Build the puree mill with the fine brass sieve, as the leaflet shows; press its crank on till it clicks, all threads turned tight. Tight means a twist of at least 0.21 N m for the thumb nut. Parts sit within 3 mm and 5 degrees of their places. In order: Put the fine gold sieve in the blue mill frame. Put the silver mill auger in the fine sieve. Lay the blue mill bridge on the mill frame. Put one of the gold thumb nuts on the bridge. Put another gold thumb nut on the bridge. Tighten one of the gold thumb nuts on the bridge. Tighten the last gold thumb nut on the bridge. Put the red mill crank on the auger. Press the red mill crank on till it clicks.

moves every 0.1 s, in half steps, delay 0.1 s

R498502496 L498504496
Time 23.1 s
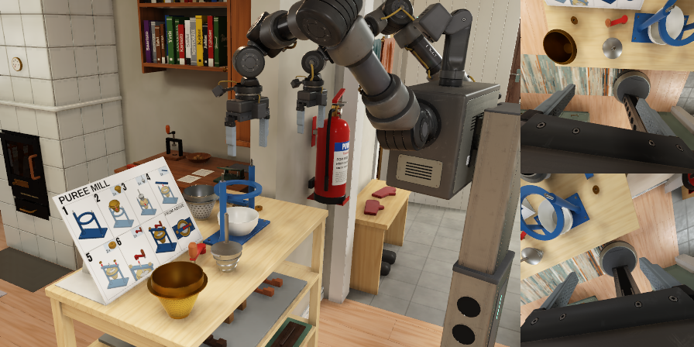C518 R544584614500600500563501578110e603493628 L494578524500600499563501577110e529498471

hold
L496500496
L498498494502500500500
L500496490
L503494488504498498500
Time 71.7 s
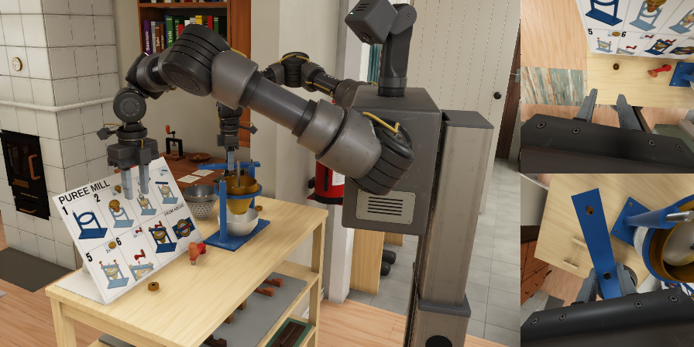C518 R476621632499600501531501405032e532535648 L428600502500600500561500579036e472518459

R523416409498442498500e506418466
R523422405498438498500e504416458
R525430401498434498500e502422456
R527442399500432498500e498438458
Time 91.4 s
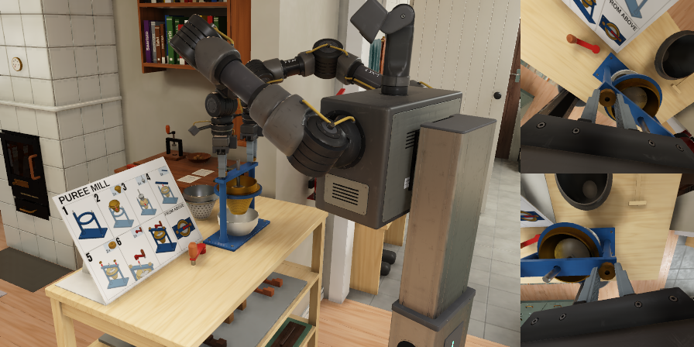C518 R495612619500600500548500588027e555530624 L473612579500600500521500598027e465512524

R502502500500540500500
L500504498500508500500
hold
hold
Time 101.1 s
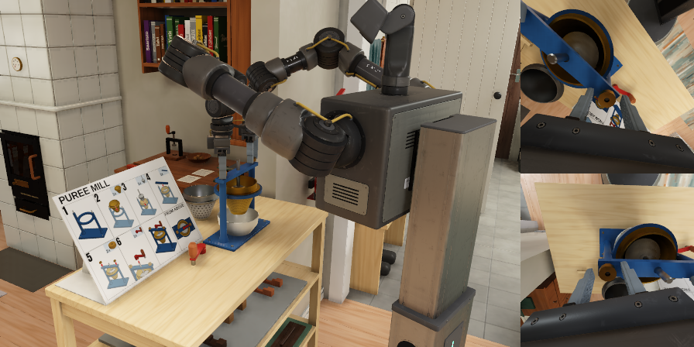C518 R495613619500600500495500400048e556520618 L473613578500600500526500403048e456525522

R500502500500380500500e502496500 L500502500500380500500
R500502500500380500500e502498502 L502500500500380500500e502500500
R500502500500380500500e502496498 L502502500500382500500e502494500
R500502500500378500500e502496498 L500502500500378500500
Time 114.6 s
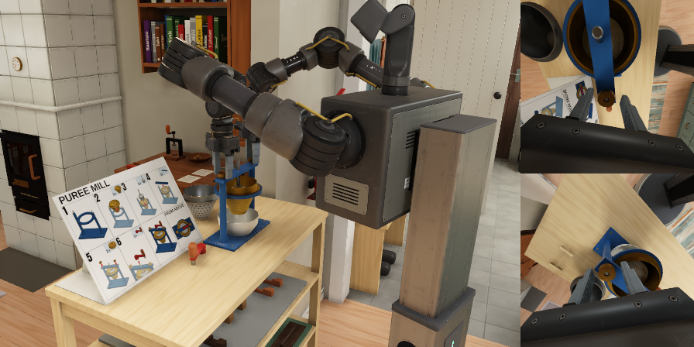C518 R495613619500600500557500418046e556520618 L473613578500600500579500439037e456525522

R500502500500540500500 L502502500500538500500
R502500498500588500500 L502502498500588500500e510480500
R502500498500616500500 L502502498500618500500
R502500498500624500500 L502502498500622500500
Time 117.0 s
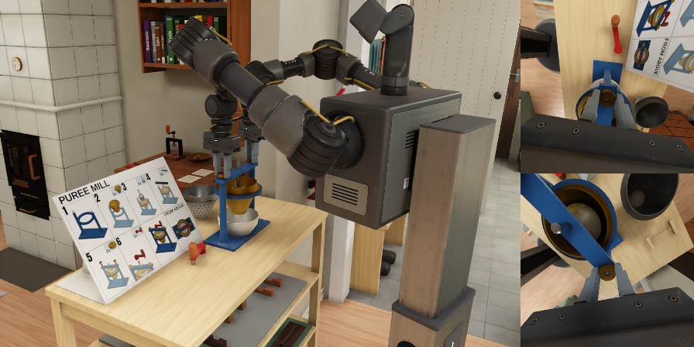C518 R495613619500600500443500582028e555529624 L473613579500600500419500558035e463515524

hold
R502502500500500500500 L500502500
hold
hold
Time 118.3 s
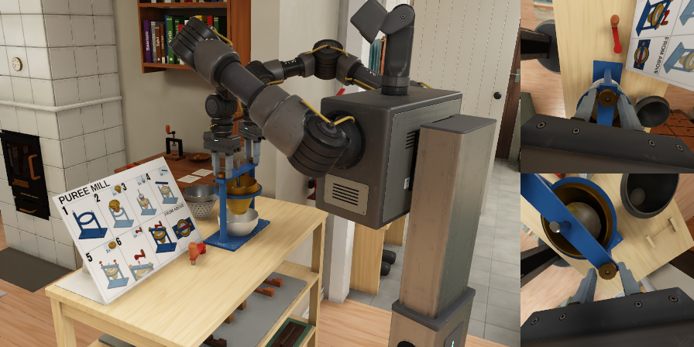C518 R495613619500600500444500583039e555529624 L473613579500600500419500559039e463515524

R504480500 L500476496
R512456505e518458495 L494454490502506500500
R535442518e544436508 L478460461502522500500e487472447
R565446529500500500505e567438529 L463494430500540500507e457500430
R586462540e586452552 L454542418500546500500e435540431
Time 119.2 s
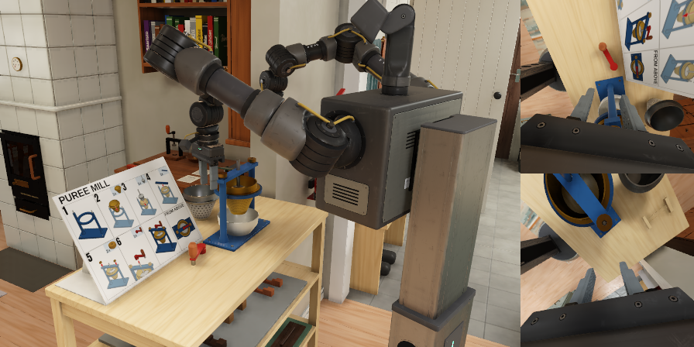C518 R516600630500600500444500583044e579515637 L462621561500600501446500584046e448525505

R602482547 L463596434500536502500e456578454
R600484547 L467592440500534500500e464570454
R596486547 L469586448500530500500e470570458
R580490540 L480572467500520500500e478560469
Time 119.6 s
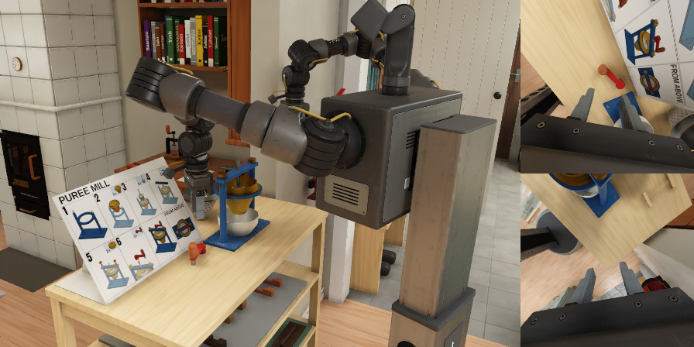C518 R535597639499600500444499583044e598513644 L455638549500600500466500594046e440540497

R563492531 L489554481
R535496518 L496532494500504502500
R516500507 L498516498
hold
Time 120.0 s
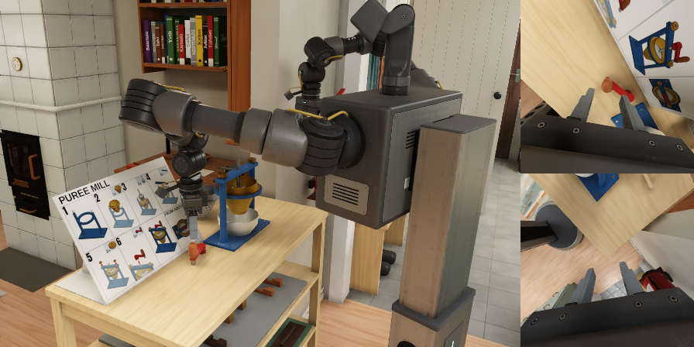C518 R546595644500600500444500583044e607513646 L453647545500600500473500596046e439546495

L500504500
hold
hold
hold
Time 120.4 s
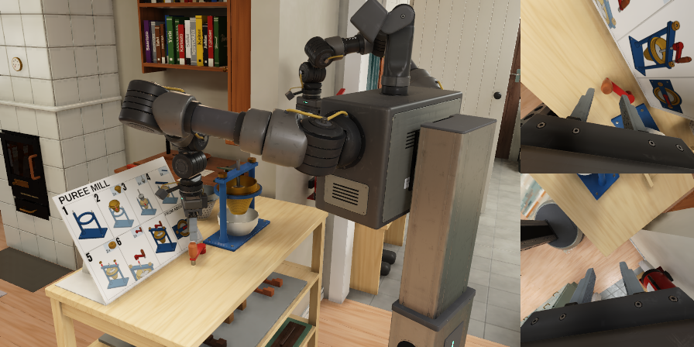C518 R546595644500600500444500583044e607513646 L453648545499600500473500596046e439546496

L500522500500500498496
L500544500
L500558498
L500554498
L500548500e498538504
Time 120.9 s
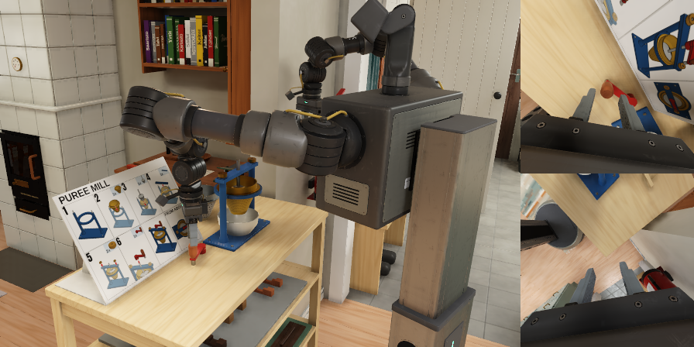C518 R546595644500600500444500583044e607513646 L453655545500600500473500596042e438553497

L500540500e496538498
L500526500e496528494
hold
hold
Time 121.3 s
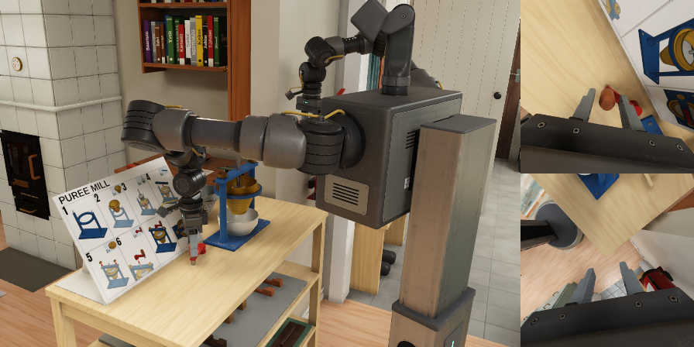C518 R546595644500600500444500583044e606513646 L453661545500600500473500596042e438559497

L502500500500500500460
L502500500500500500460
L500502500500500500460
hold
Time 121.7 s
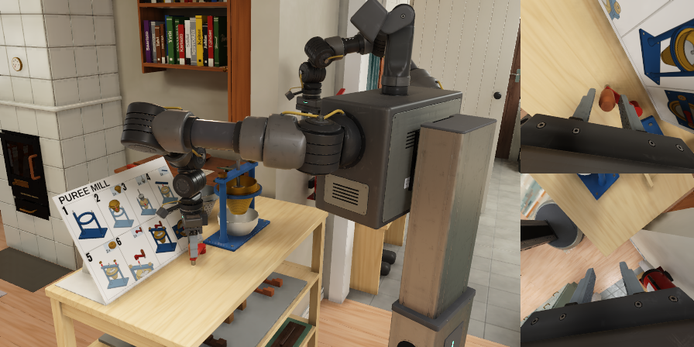C518 R546595644500600500444500583044e606513646 L453661545500600500473500596042e438559497

hold
hold
L502502500500500500471
hold
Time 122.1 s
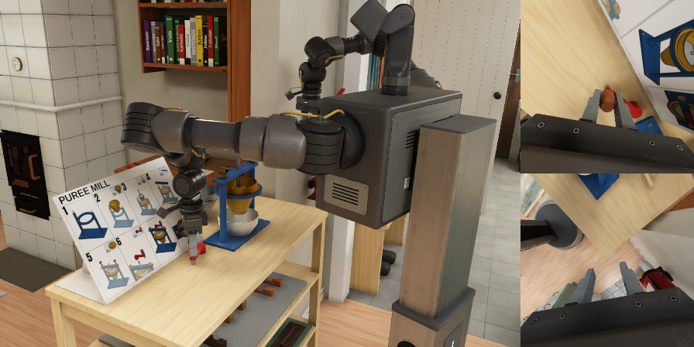C518 R546595644500600500444500583044e606513646 L453661545500600500473500596025e438559497

hold
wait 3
L500474500500498500500
L502446504500496500500
L505412512500486500500
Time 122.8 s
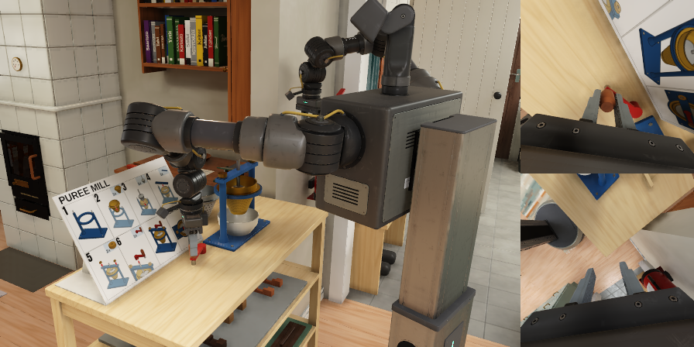C518 R546595644500600500444500583044e606513646 L453659545500600500473500596024e438556496

L511398519500478500500
L517386529500468500500
L520388533500462500500
L524392541498454500500
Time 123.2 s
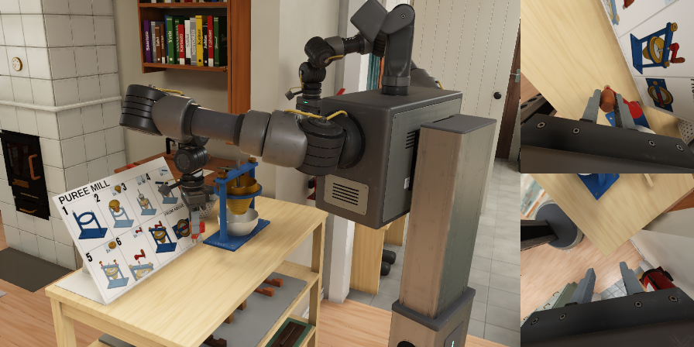C518 R546595644500600500444500583044e606513646 L455639549500600501458500591024e440544497

L526396545498448500500e530416532
L528396551500444500500e540406536
L529394552500442500500e548400536
L530396550500442500500e550408533
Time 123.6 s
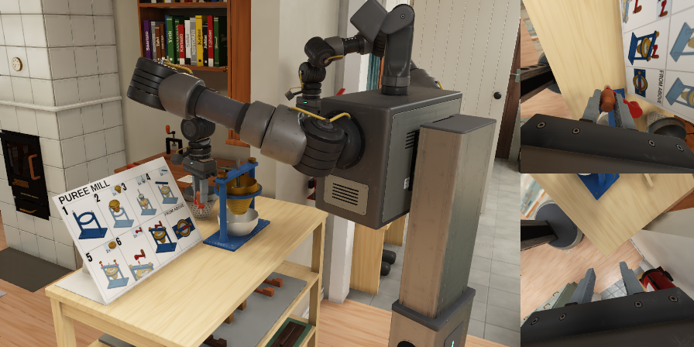C518 R546595644500600500444500583044e606513646 L460619558500600500430500572024e446528503

L530398550500442500500e551418531
L531410558500434500500e556424537
L537420566500424500500e558440549
L544444578500412500500e559458565
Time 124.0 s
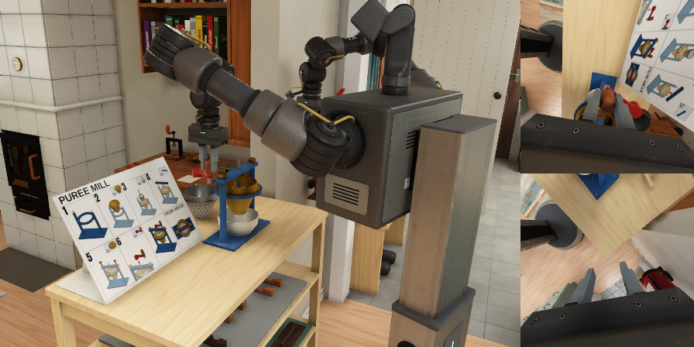C518 R546595644500600500444500583044e606513646 L466600568500600500407500538024e456514510

L552466589500402500500e560474575
L553480593500396500500e562486581
L553482593500392500500e570486582
L552482593502392500500e570494580
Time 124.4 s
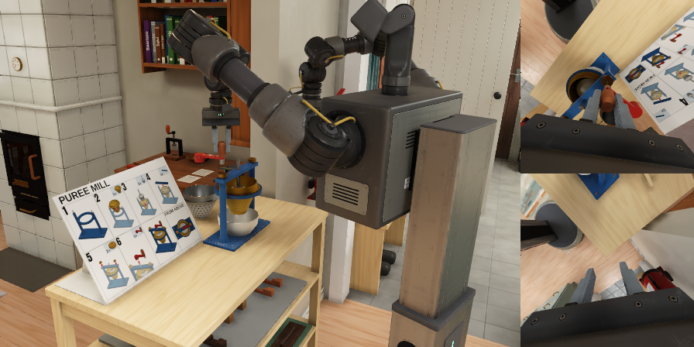C518 R546595644500600500444500583044e606513646 L475593584501600499403500475024e468511526

L552480591502394500500e578494578
L554482591500396500500e584500576
L552482591500396500500e594502577
L550484587500398502500e596510577
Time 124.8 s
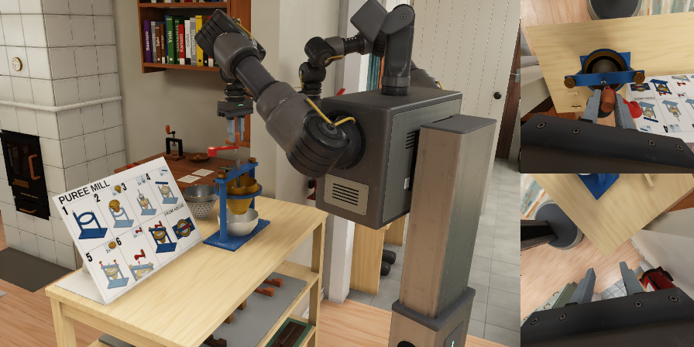C518 R546595644500600500444500583044e606513646 L485589601501600500441500419024e484511541

L546488578500408502500e593516567
L533504556500434500500
L518522533500460500500
L505524512502482500500
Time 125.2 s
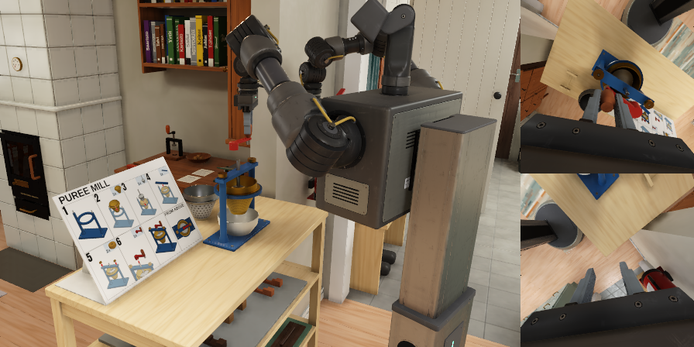C518 R546595644500600500444500583044e606513646 L493588615501600500491500400024e497515551

L500516502
L498506498
hold
hold
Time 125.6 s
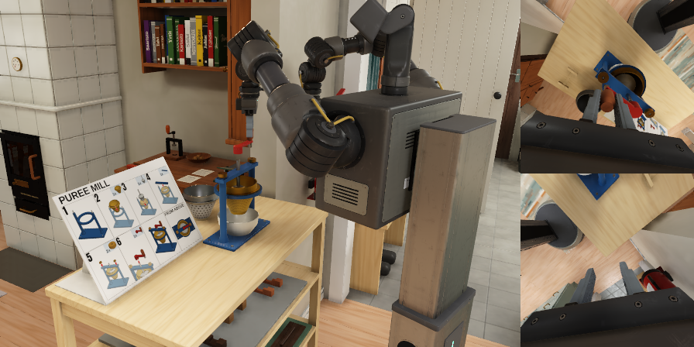C518 R546595644500600500444500583044e606513646 L493590616501600501496501400024e496516552

hold
hold
L498514500498500500500
L500528500498500502500
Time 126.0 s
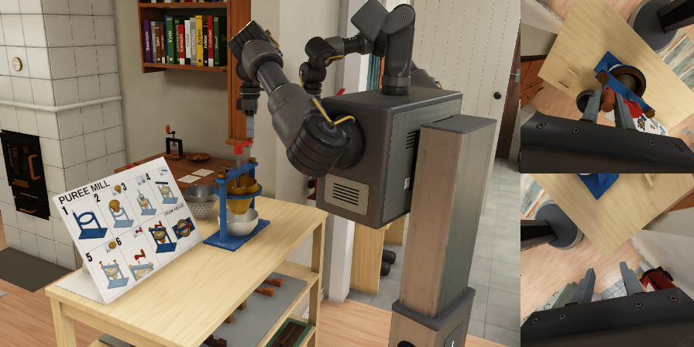C518 R546595644500600500444500583044e606513646 L493591616500600500496500400024e496517552

L502536500
L502536500
L500534498
L498534498
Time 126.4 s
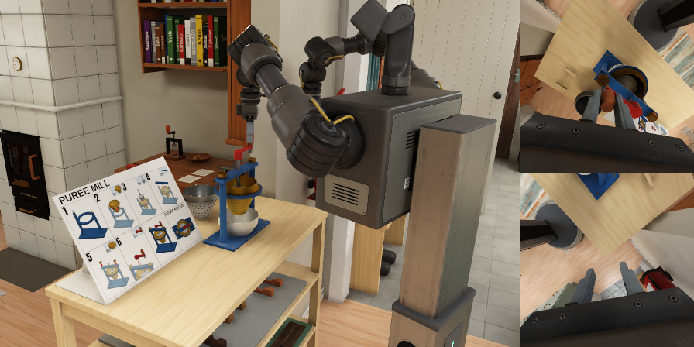C518 R546595644500600500444500583044e606513646 L493597616500600499496499400024e494520553

L498522498
hold
hold
L502504498500500500520
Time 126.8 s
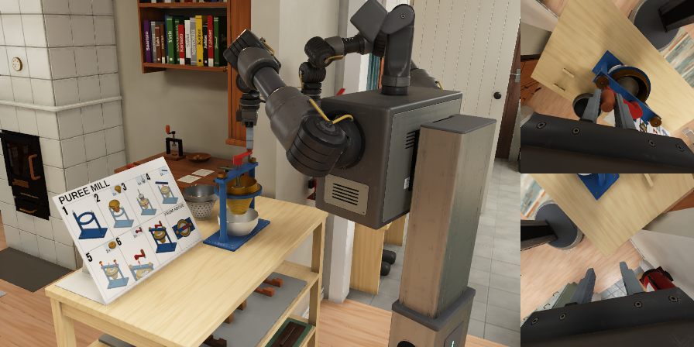C518 R546595644500600500444500583044e606513646 L493600616500600500496500400024e493522553

hold
hold
hold
L500502500
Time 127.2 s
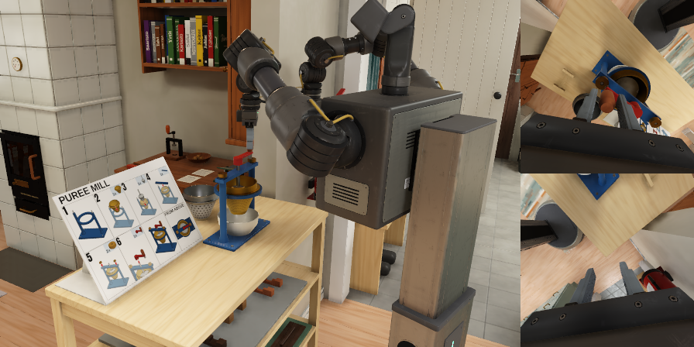C518 R546595644500600500444500583044e606513646 L493600616500600500496500400044e493522553

hold
hold
hold
L500474500
L498448498500498500500
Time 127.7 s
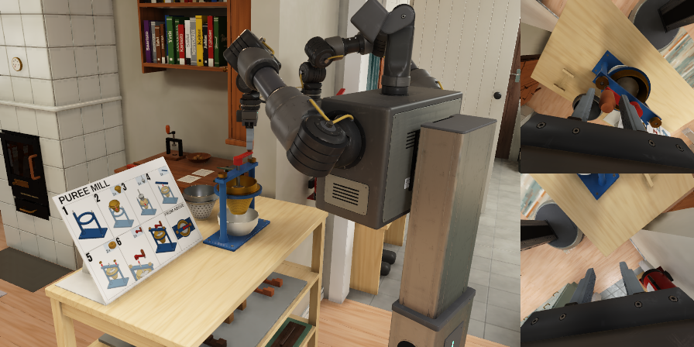C518 R546595644500600500444500583044e606513646 L493599616500600499496499400044e493521553

L493432486500478500500e513450475
L484442467500454500460e492448464
L471466446500426500460e457456448
L463496434500408500460e435470441
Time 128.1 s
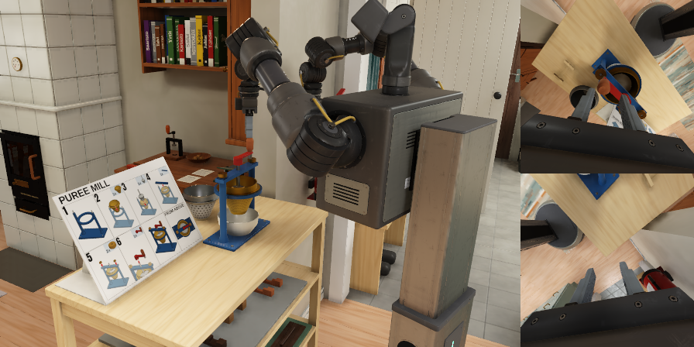C518 R546595644500600500444500583044e606513646 L491588611500600500521500402038e492513547

L459522430500402500463e423488442
L463536438500410500500e432496449
L478552459500440500500e449512469
L491564478500468500500e466524490
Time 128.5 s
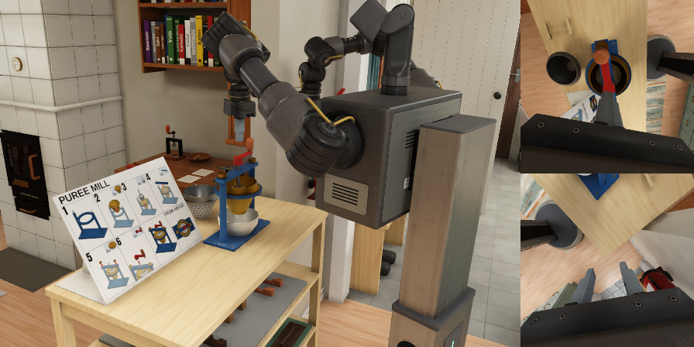C518 R546595644500600500444500583044e606513646 L484593600500600500570500429000e478512538

L500564494
L500554500
L500544500
L500538498
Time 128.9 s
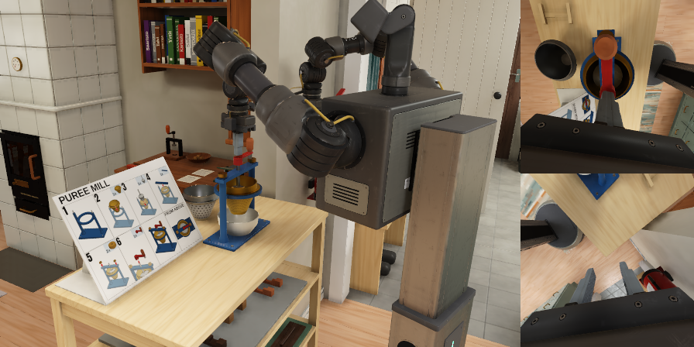C518 R546595644500600500444500583044e607513646 L484604599500600500573500432000e475518539

L500534498500500500500
R500502500 L500542498
L500544498
hold
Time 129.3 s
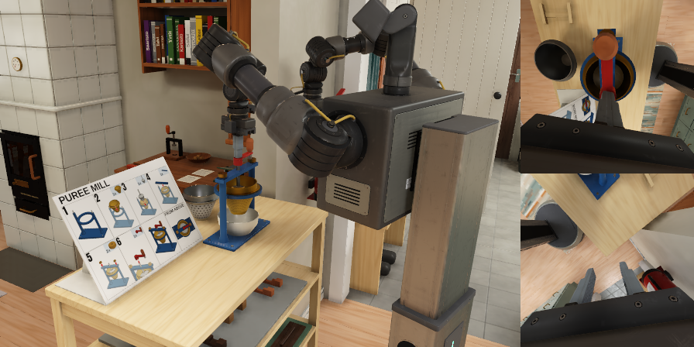C518 R547595643500600500444500583044e606513646 L484604599499600502574502433000e474519539

hold
L500532498
L500518498
L500506498
L500494498498502498540
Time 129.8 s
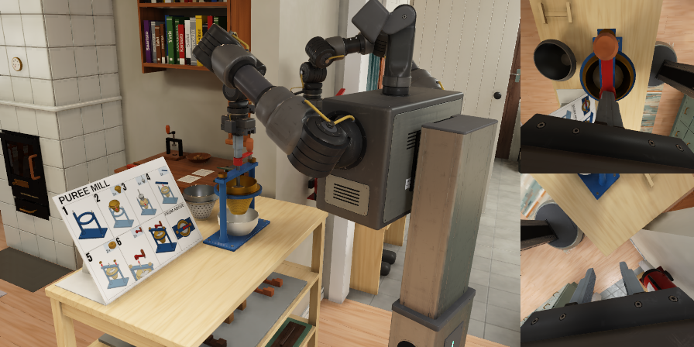C518 R546595644500600500444500583044e607513646 L484604599500600500574500432000e474519539

L500492498498500500540
L500492498500500500540
L502498500500500500540
L500502500500500500529
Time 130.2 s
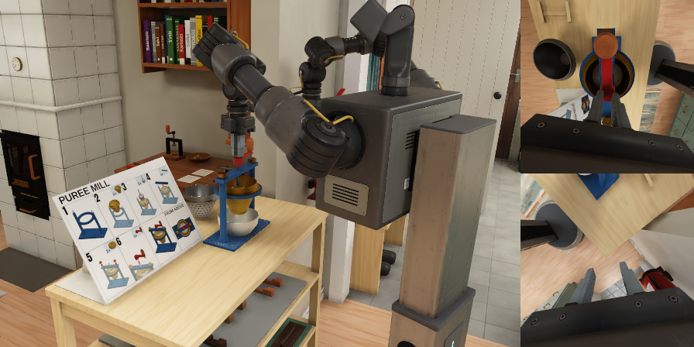C518 R546595644500600500444500583044e607513646 L484603599500600500574500432029e475518539

hold
hold
L500502500
hold
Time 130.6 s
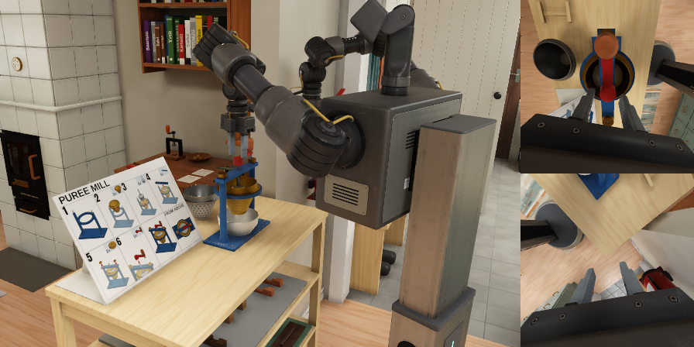C518 R546595644500600500444500583044e607513646 L484603599500600500574500432044e475518539

L502514500
L500526500
L500536500
L498532498
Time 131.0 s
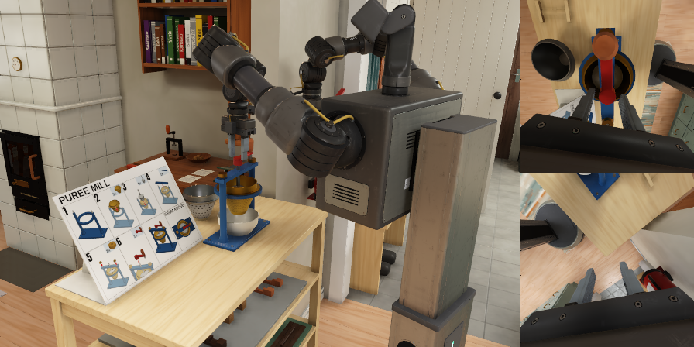C518 R546595644500600500444500583044e607513646 L484606599500600500574500432044e474520540

L500522498
hold
L502504500
L502502500500500500460
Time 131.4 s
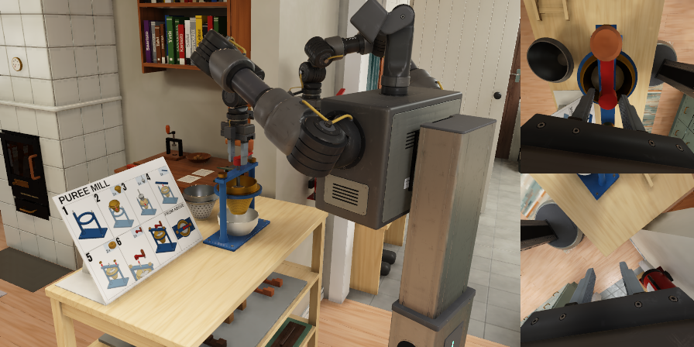C518 R546595644500600500444500583044e607513646 L484609599500600500574500432044e473522540

L500504500500500500460
L500502500500500500460
L500502500500500500463
L500502500
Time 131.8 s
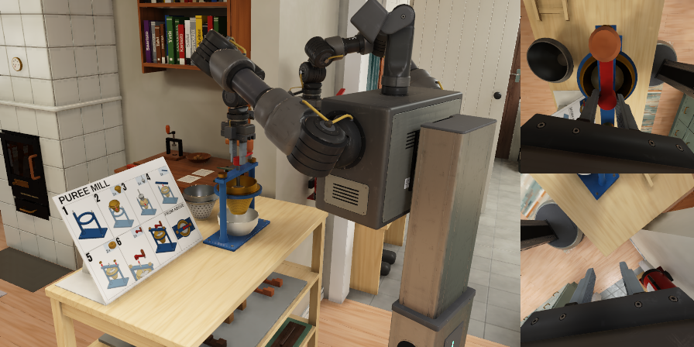C518 R546595644500600500444500583044e607513646 L484609599500600499574500432029e473522540

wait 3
L500492500
L500484500
L500480500
hold
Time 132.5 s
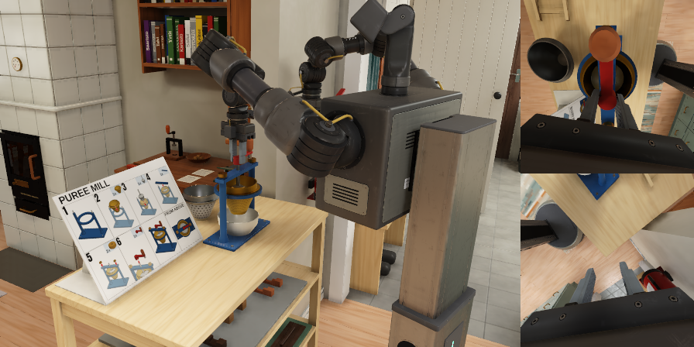C518 R546595644500600500444500583044e607513646 L484607599500600499574499432029e474521540

L500492498
L500496498502500500500
hold
hold
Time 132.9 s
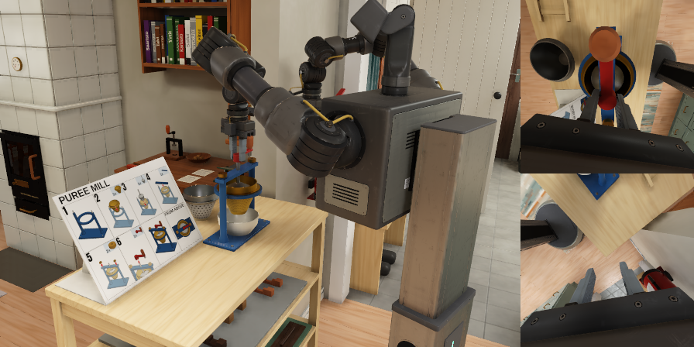C518 R546595644500600500444500583044e607513646 L484606599500600500574500432029e474520539

hold
L502510500500502500500e504496502
L500522498500504500516e502502504
L500522498
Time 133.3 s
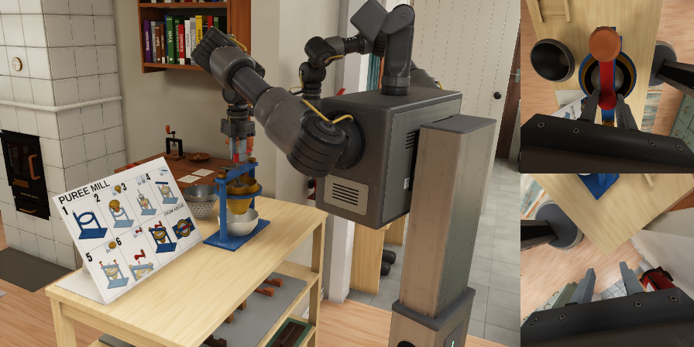C518 R546595644500600500444500583044e607513646 L484608599500600500573500432029e474520540

L500510498500502500500
hold
hold
hold
L500482498
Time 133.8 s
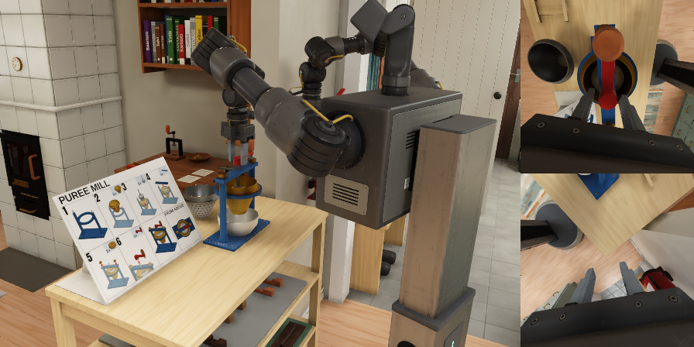C518 R546595644500600500444500583044e607513646 L484609599500600500572500431045e474521540

L498458494
L489434477
L482430453
L469436428
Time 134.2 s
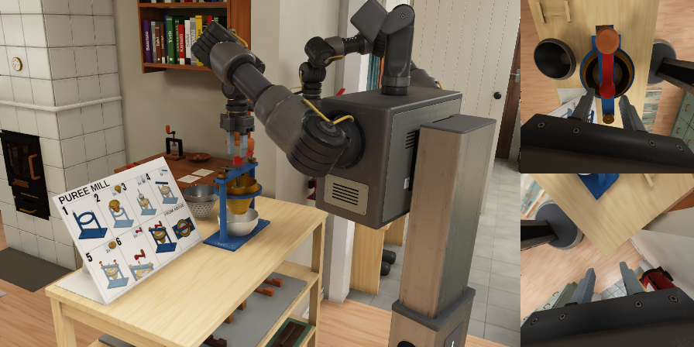C518 R546595644500600500444500583044e607513646 L482598595500600500572500431045e473514534

L464450414500500500525
L458462408e460460408
L460466408
L460464408
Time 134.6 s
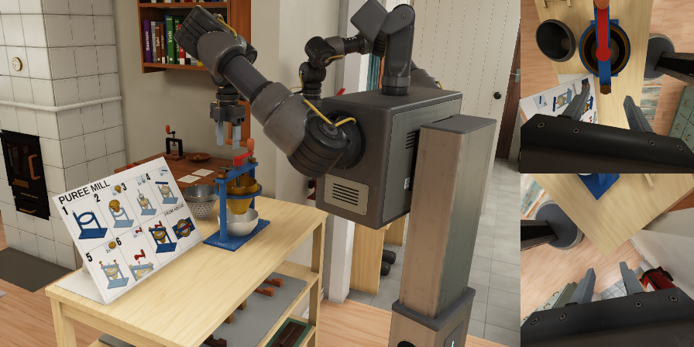C518 R546595644500600500444500583044e607513646 L476590581500600501572501431068e467509522

L464464410
L470470424
L477480441e497476440
L486490467e506478464
